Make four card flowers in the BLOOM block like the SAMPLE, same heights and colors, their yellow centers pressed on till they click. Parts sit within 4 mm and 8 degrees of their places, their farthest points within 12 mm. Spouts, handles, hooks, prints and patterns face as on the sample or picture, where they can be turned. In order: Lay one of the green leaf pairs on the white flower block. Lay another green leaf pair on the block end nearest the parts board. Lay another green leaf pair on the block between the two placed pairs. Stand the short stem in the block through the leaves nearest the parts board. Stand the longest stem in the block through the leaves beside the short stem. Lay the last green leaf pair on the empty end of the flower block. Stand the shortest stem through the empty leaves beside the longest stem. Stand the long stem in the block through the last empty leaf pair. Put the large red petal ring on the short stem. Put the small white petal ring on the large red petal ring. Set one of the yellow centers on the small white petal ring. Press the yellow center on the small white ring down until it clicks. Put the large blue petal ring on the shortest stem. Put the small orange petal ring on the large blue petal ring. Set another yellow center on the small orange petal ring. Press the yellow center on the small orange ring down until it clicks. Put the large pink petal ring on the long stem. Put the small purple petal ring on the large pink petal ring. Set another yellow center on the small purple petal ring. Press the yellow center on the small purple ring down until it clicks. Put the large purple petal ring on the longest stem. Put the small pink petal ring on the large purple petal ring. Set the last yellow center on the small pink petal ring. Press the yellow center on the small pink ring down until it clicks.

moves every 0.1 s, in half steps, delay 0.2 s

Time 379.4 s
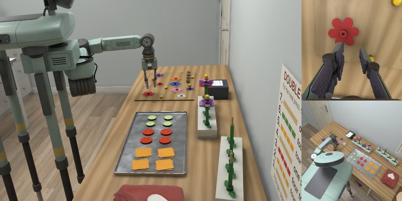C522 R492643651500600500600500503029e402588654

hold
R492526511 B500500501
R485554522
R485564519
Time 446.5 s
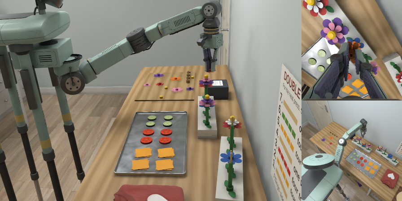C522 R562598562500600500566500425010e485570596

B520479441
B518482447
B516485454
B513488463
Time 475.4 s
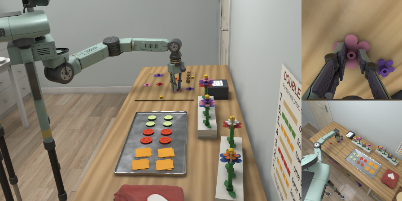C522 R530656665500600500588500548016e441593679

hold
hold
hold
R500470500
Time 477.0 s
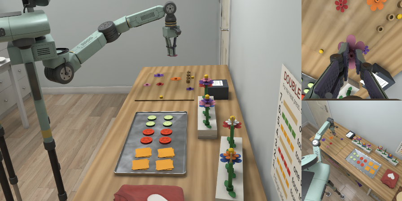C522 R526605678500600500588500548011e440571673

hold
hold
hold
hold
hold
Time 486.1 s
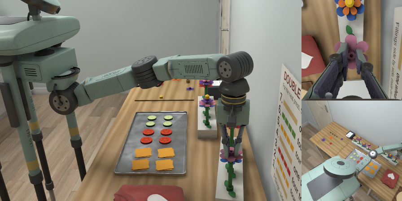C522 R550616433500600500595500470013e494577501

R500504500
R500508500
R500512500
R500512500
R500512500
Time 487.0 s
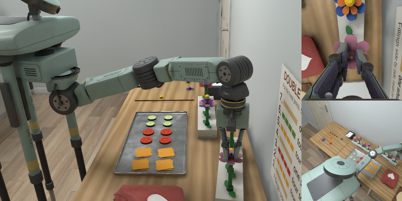C522 R550620433500600500595500470014e495578502

R500510500
R500506500
R500502500500498500513
hold
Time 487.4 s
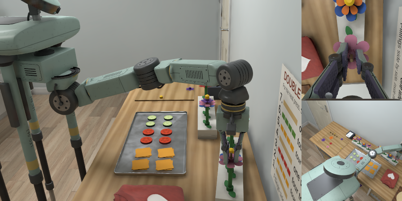C522 R550622433500600500595500470014e495579503

hold
hold
hold
hold
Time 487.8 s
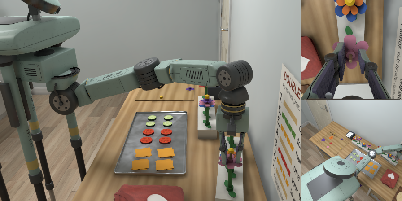C522 R550622433500600500596500471027e495579503

hold
R501476502
R501448506500502500503
R499426519500510500503
R498422533500518500500
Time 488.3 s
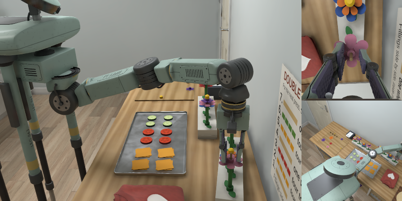C522 R551619434500600500596500471027e495578502

R498440538500520500500
R499462535500518500500
R497486520501512502500
R499496507
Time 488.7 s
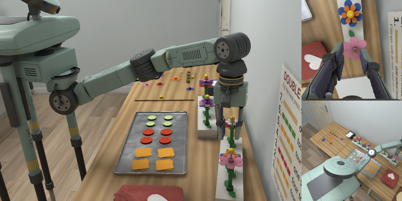C522 R550605440500600500591499459030e493572504

hold
hold
B500501501
B499503506
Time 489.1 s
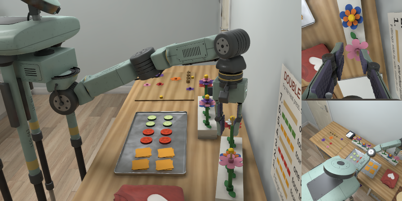C522 R550604442500600500590500456030e493571506

B497506515
B496511526
B494516537
B492521546
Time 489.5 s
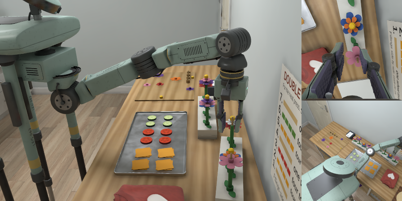C522 R554604452500600500592500460030e495571514

B491524555
B489527562
B488530568
B487532573
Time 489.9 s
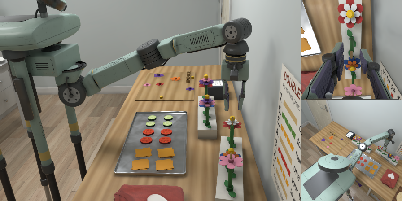C522 R566604488500600500596500472030e498571537

B487532575
B486534579
B486534578
B486533576
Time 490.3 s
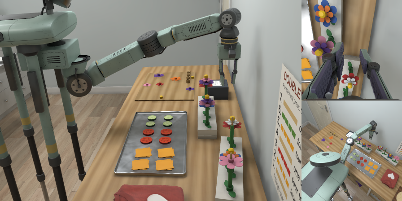C522 R574604557500600500600500497030e495571592

B487531573
B488529568
B489527562
B491523552
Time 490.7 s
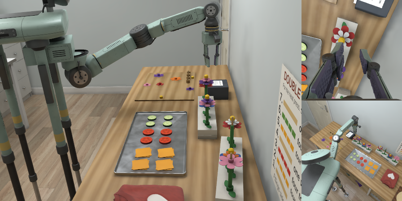C522 R568604612500600500599500516030e486571626

B493519544
B494515535
B496511525
B498506514
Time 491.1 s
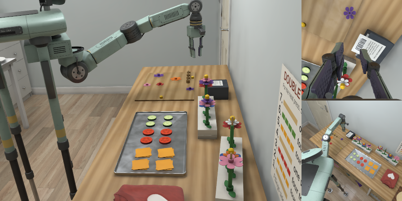C522 R555604655500600499595500532030e469571661

hold
hold
hold
hold
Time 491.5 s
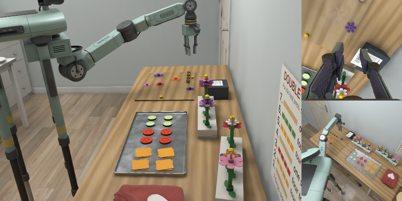C522 R552604661500600500594500534030e467571665

hold
hold
hold
R496528505
R492558511500502500500
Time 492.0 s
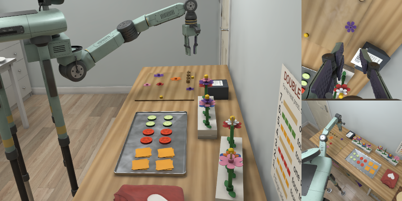C522 R552604661500600500594500534030e467571665

R491586516500504500500
R492598514
R491604509500502500500
R493606508500504500500
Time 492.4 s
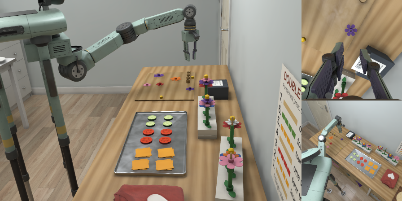C522 R551615663500600500595500533030e464575672

R497602506498504501500
R497596504498504501500
R498576501
R500554500
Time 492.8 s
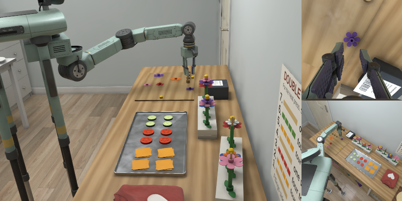C522 R550637665499600500595501530030e461585680

R500528500
hold
hold
hold
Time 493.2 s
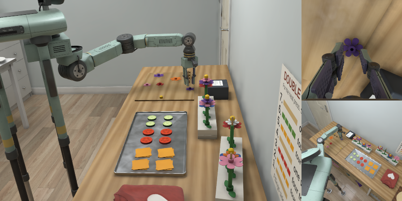C522 R549650665499600500596501529030e461591682

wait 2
R501500497
hold
R502500499
hold
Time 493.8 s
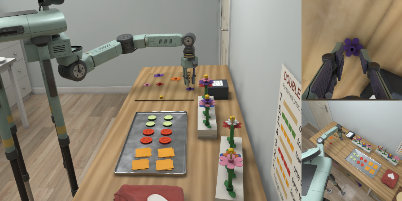C522 R549650665499600500596501529030e461591682

hold
R500516500500502500500
R500530500
R500534500
R500526500501500497500
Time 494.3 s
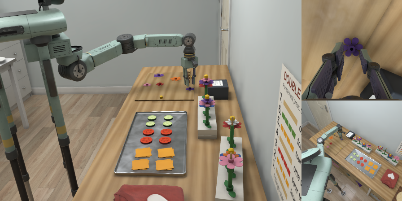C522 R550651665499600500596501529030e461592681

R500514500
R500504500500500500500
hold
R500500500500500500479
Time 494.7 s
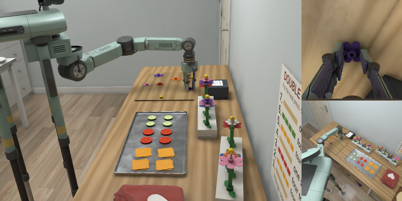C522 R550656665500600500596500529030e461594682

hold
hold
hold
hold
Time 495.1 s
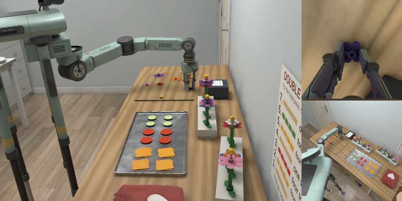C522 R550656665500600500596500529022e461594682

hold
hold
hold
R500474500
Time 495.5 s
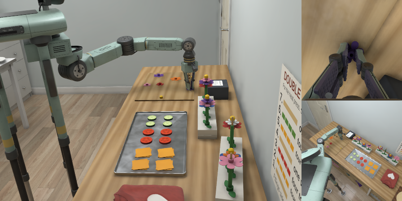C522 R550656665500600500596500529013e461594682

R500444500
R501416502
R499402503
R495398507
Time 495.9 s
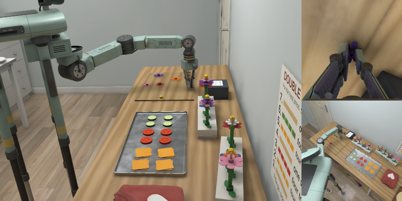C522 R550648665500600500596500529011e461589681

R489400517500498500500
R482402530500496500500
R476406540501494502500
R470414550501492502500
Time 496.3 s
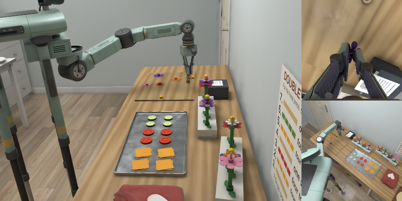C522 R548627668501600500596499529011e459579680

R465426558500490500500
R463434566500488500500
R463444566500490500500
R468456554501492502500
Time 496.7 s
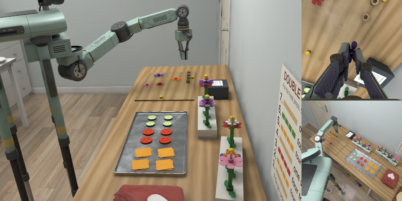C522 R542611677500600500594500534010e455573681

R479470537
R490484519500498500500
hold
hold
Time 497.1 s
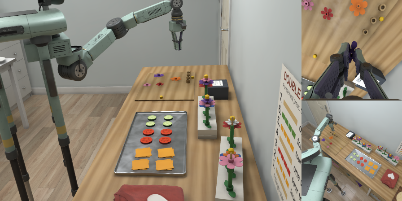C522 R536601688500600500592500540010e450569683

hold
hold
hold
B501497494
B502493485
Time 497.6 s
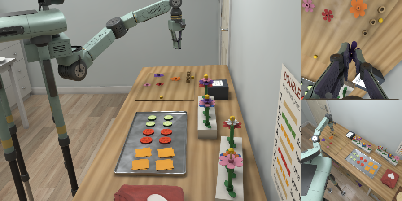C522 R536601689500600500592500540010e450568683

B504488473
B505483462
R501500497501500502500 B506478453
R499500498 B507474444
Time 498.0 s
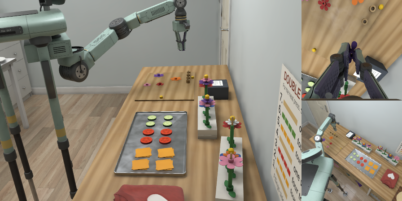C522 R545601671501600500594499533010e459568671

B508471436
B509468431
B509466427
B509465425
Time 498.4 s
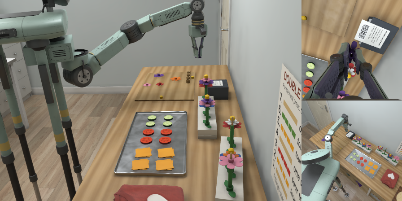C522 R562601623500600500599500516010e478568638

B509465423
B509465422
B509466426
B508467428
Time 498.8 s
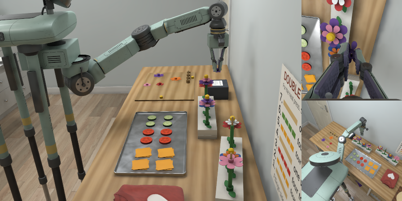C522 R570601568500600500600500496010e490568605

B508470434
B507473440
B507477449
R501500502 B506481458
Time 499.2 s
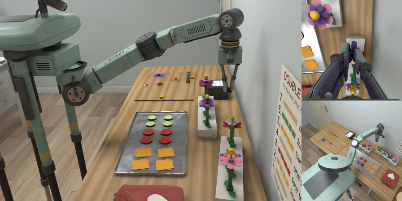C522 R566601505500600501596500473010e496568554

B504485468
B503490479
B501496490
hold
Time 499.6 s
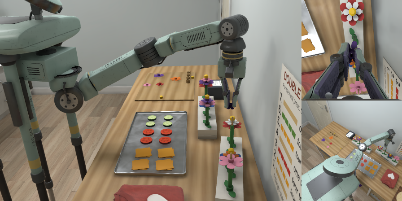C522 R561601479500600501593500464010e496568536

hold
hold
hold
hold
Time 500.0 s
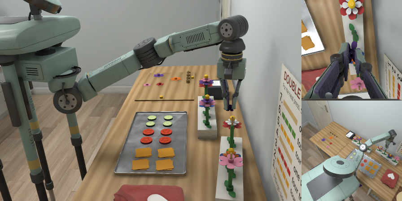C522 R560601477500600500593500463010e495568533

hold
R493506479
R487512455500502500500
R483518432
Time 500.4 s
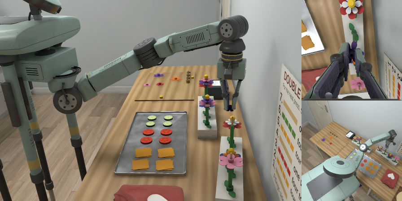C522 R559601476500600500593500464010e495569532

R480522422500502500500
R476524415
R476524415500502500500
R477524417500504500500
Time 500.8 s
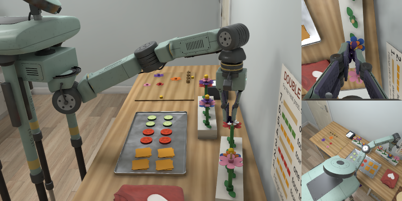C522 R555606460500600500593500462010e496571522

R481522424
R484516441
R489510458499502498500
R496504480
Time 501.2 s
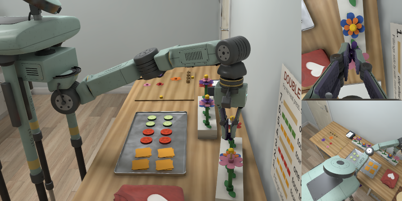C522 R551610444500600501592501460010e495573510

R499502494
hold
hold
hold
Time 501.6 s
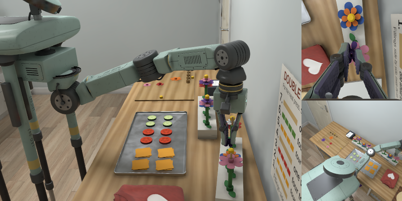C522 R550611441500600500592500460010e495574508

hold
hold
R501500502
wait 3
R498502480
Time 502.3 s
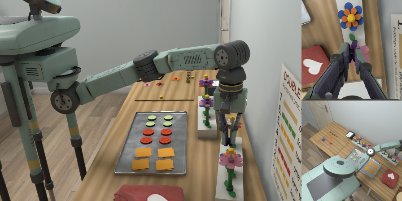C522 R550611441500600500591500460010e495574509

R500504462500498500500
R499512457
R502516470
R501512486
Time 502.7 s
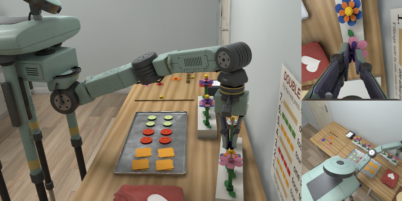C522 R550612435500600500592500460010e494575501

hold
hold
hold
R500502500
R500506500498500501500
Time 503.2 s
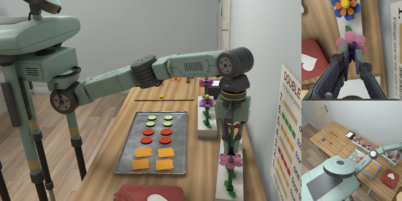C522 R550613433500600500592500460010e493576499

R500510500
R500510500
hold
hold
